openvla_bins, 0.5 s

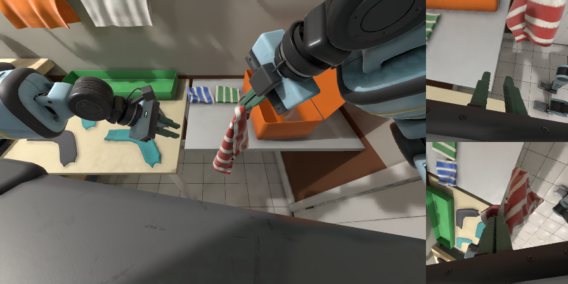R 77 -84 311, -29 22 93, 47 88 -6, 2. L -120 -36 451, 64 26 72, 2 93 -36, 23. Base. Head 9 57. Camera 1300, 0 -54 -84

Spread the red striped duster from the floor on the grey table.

129 121 128 145 115 77 0 128 128 128 128 128 128 54 128 128 128 128 128
